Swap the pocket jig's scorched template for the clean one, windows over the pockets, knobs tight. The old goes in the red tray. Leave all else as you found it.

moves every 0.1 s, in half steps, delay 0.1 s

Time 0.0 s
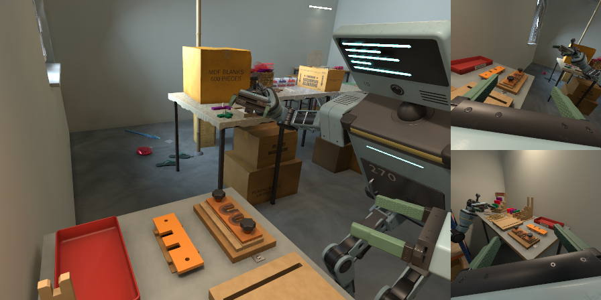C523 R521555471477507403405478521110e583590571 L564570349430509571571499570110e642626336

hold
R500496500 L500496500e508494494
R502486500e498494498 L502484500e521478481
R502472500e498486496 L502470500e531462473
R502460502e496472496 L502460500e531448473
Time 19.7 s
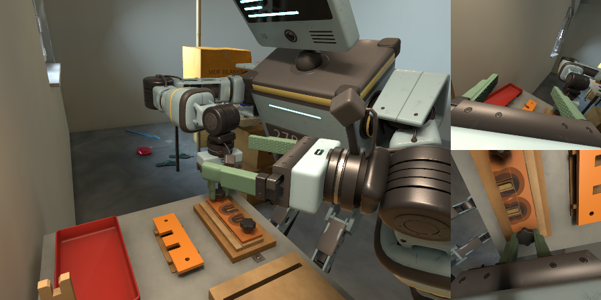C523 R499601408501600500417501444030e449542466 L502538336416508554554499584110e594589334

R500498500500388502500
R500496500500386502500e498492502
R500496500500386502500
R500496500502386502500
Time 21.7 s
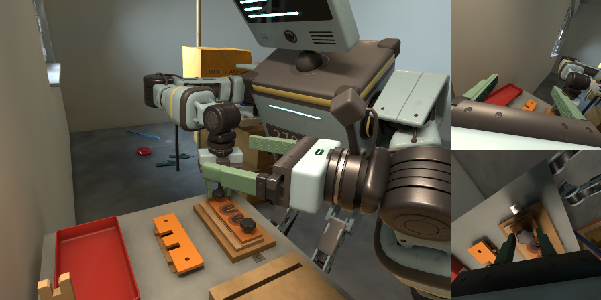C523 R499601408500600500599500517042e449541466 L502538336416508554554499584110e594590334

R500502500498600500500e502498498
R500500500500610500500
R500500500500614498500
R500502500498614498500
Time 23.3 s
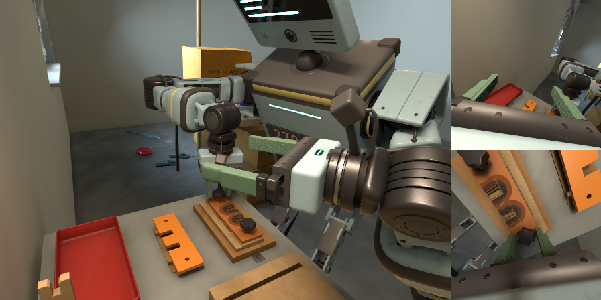C523 R499601408500600500400500498042e449543466 L502539336416508554554499584110e594590334

R500500500498612498500e500500502
R500500500500612500500
R500500500500612500500
R502502500500614500500e498502500
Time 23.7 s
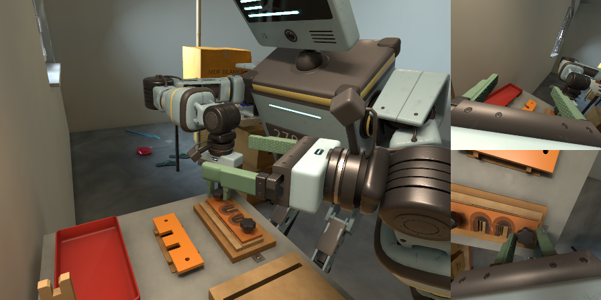C523 R499601408500600500424500565042e449543466 L502538336416508554554499584110e594589334

R500500500498612500500
R500500500498614500500
R500500500498606498478e498500504
R500500500500568498500
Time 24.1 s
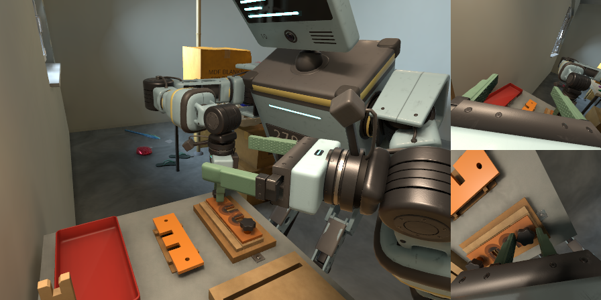C523 R500601409500600500507500600040e449544466 L502538336416508554554499584110e594589334

R500500500500524500500
R500500502500478500500
R500500502502444500500
R500500500502416502500
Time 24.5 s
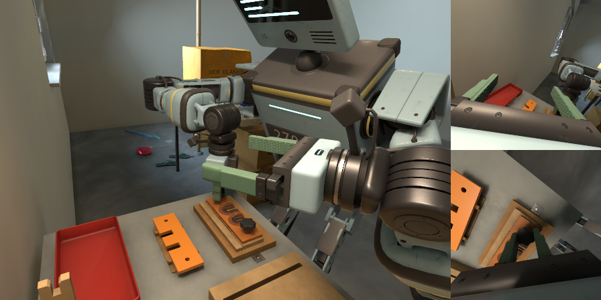C523 R500601408500600500521500598031e449544466 L502538336416508554554499584110e594589334

R498498500502396502500
R498498500502390502500e502492496
R498498500502388502500
R500498500502386502500
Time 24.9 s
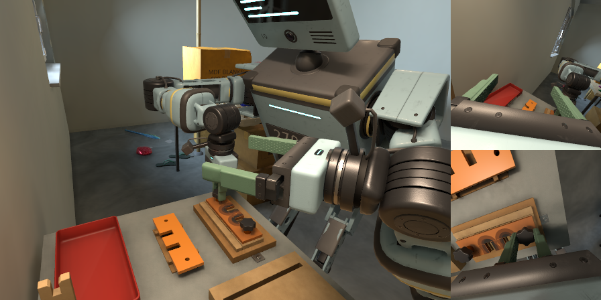C523 R500601408501600500453501588031e449543466 L502538336416508554554499584110e594590334

R500498500502386502500
R500498500500384504500e504492494
R500498500500386504500
R500498500500386502500
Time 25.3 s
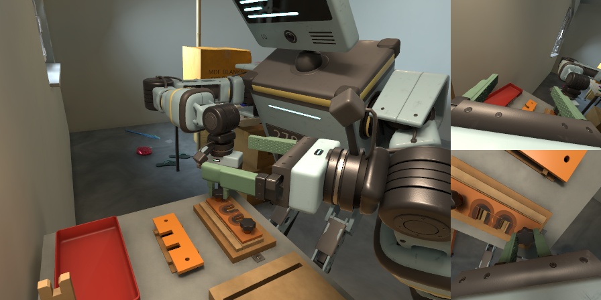C523 R500601409501600500401501513031e449543466 L502538336416508554554499584110e594589334

R500498500500388502500
R500498500500388502500e500492500
R500498500500386502500
R502498500500388502500
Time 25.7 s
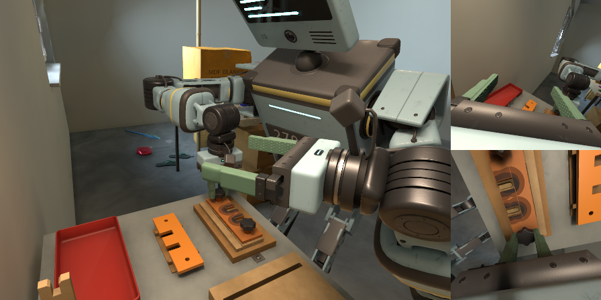C523 R499601409501600500424501435031e449542466 L502538336416508554554499584110e594589334

R502496500500388502500
R502496500500386500500
R502496500502386500500e498492502
R502496500502386500500
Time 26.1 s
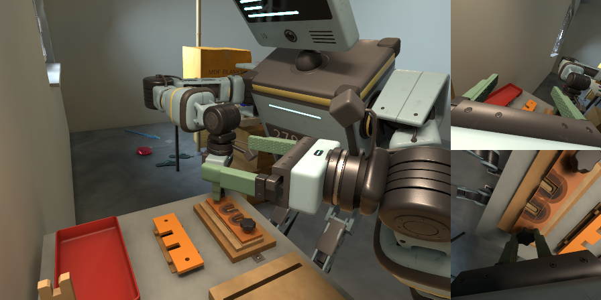C523 R499601408500600500496500400031e449542466 L502538336416508554554499584110e594589334

R502496500502386500500
R502496502502386502500
R502496502502386502500
R502496500502386502500e498492500
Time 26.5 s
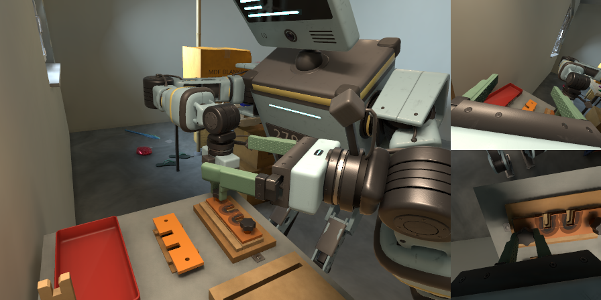C523 R499601408500600500572500430030e449542466 L502538336416508554554499584110e594589334

R500496500502386500500
R500496500502386502500
R500496500500394502500
R500496500500432500500
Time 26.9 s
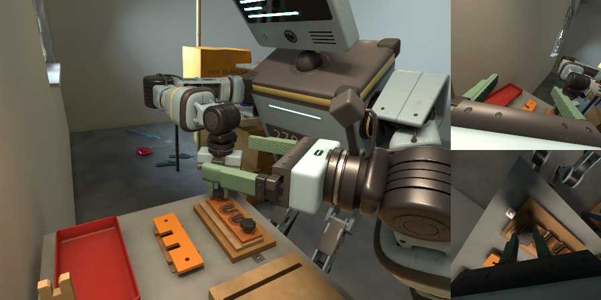C523 R499601408500600500600500506030e449542466 L502538336416508554554499584110e594590334

hold
hold
hold
R500496500500502502512
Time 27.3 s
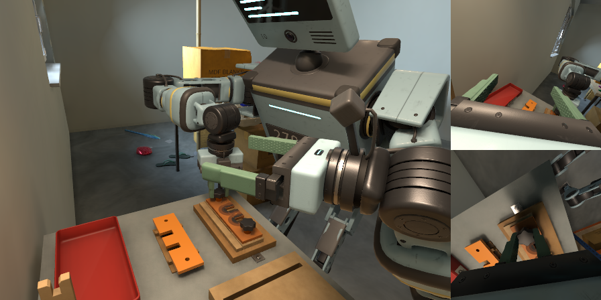C523 R499601408500600500597500525030e449542466 L502538336416508554554499584110e594590334

R500496500500508502500
R500498502500530500500e502492498
R500500502500556498500
R500500500500582498500
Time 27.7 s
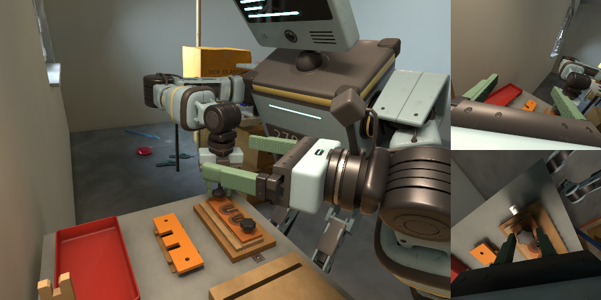C523 R499600409500600500599500510042e449541466 L502538336416508554554499584110e594590334

R500502500500602500500
R500502500498612500500e500498500
R500500500498614500500
R500500500498614500500
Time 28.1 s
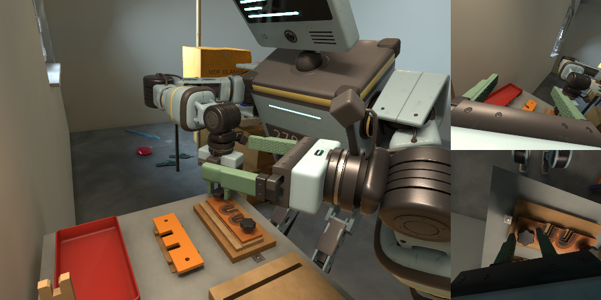C523 R499601408500600500580500440042e449541466 L502538336416508554554499584110e594590334

R500500500500612498500
R500500500498612498500e500498502
R500500500498612500500
R500500500500612500500
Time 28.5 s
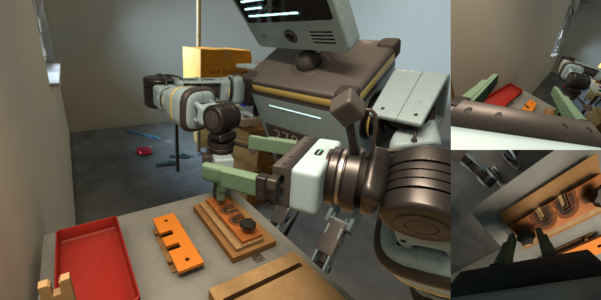C523 R499600408500600500499500400042e449541466 L502538336416508554554499584110e594589334

R500502500500614498500
R500502500498614500500e498498502
R500502500498614500500
R500500500498614500500
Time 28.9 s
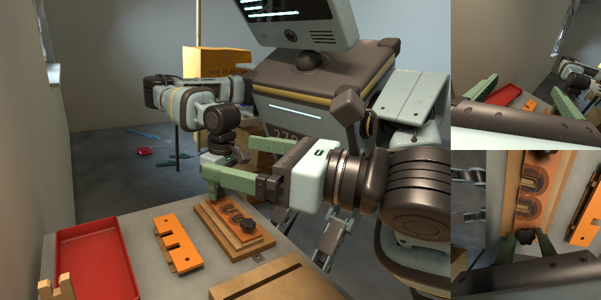C523 R499601408500600500425500434042e449542466 L502538336416508554554499584110e594589334

R500500500500614498500
R500500500500614498500e498498502
R500500500498614500500
R500500500498614500500
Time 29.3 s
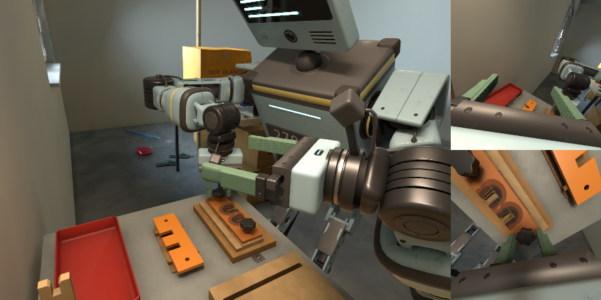C523 R499601408500600500401500511042e449542466 L502538336416508554554499584110e594590334

R500500500500612500500
R500500500500612500500e498498502
R502500500498612500500
R500500500498614500500
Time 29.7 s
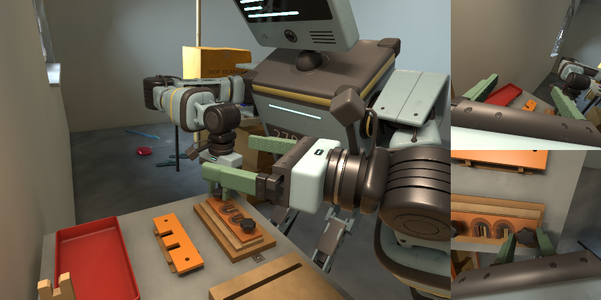C523 R499601408500600500433500575042e449543466 L502538336416508554554499584110e594589334

R500502502500612498500e500502500
R500500500498612498500
R500500500498606500478
R500500500500570500500
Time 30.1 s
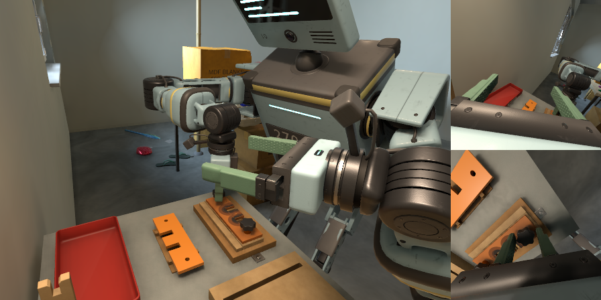C523 R499601409500600500519500598040e449543466 L502538336416508554554499584110e594589334

R500500500500524500500
R500500500500474500500
R500500500502438500500
R500500500502412500500e498492502
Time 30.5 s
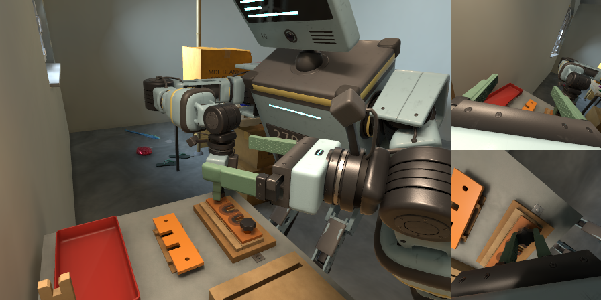C523 R500601408500600500516500599030e449544466 L502538336416508554554499584110e594589334

R500500500502396500500
R500500500502390502500
R500498500502386502500
R500498500502386502500
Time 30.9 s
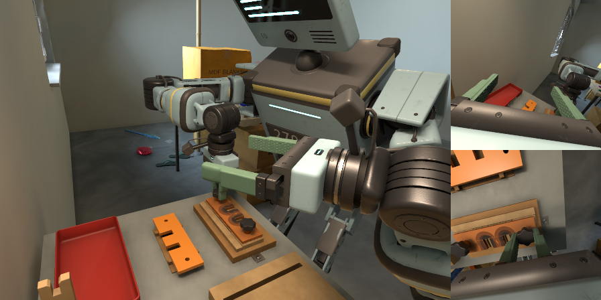C523 R500601408501600500435501576030e449543466 L502538336416508554554499584110e594589334

R500498500502388502500e500492498
R500498500502386504500
R500498500500386504500
R500498500500386504500
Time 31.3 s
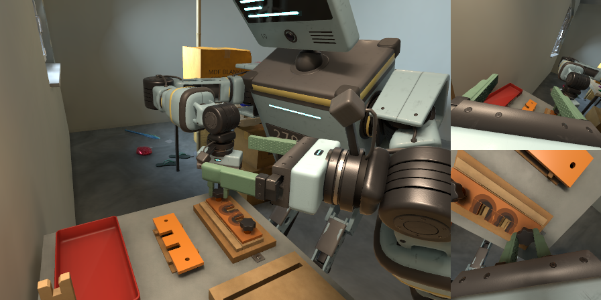C523 R499601408501600500401501513030e449543466 L502538336416508554554499584110e594590334

R500498500500388504500e502492496
R500498500500386502500
R500498500500388502500
R500498500500386502500
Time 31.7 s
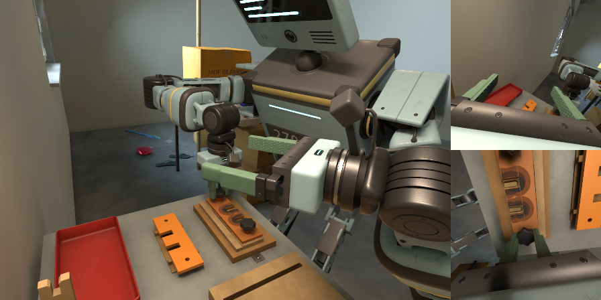C523 R499601408501600500423501436030e449542466 L502538336416508554554499584110e594589334

R500498500500386502500e500492500
R500498500500388502500
R500496500500386502500
R500496500500386502500
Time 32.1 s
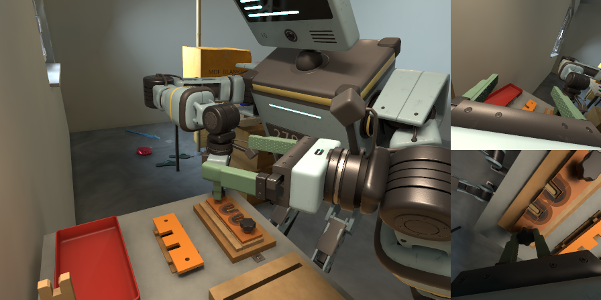C523 R499601408501600500507500400030e449542466 L502538336416508554554499584110e594589334

R500496500500386502500
R500496500500386502500e502492496
R500496500500388502500
R500496500500386502500
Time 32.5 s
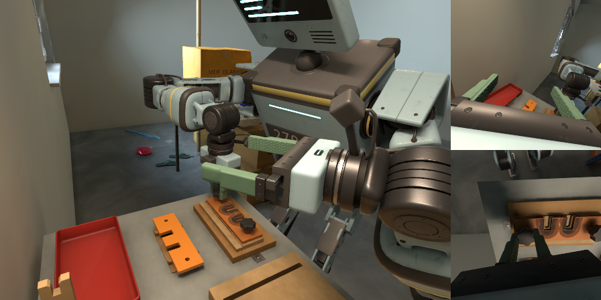C523 R499601408501600500578499438030e449542466 L502539336416508554554499584110e594590334

R500496502500386502500
R500496502500388504500e502492496
R500496502500396504500
R500496500500432502500
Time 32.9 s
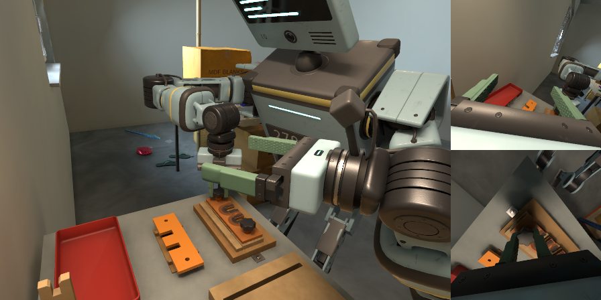C523 R499601408501600500600499505030e449542466 L502539336416508554554499584110e594590334

hold
hold
R500496502498500502500
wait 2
R500496500498502502512
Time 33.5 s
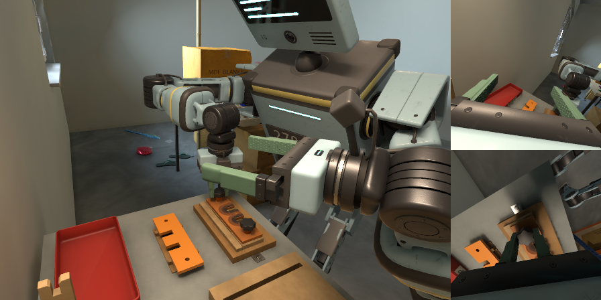C523 R499601408501600500597499525030e449542466 L502538336416508554554499584110e594590334

R500496500498508502500
R500496502498528502500
R500500502500554500500
R500502500500582500500e500496500
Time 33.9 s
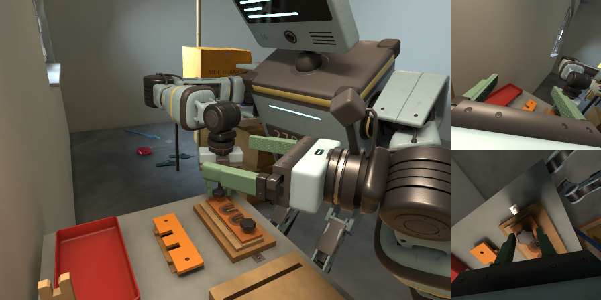C523 R500600409500600500599500511042e449541466 L502538336416508554554499584110e594590334

R500502500500602500500
R500500500498612500500
R500502500498614500500
R500500500498614498500e502498498
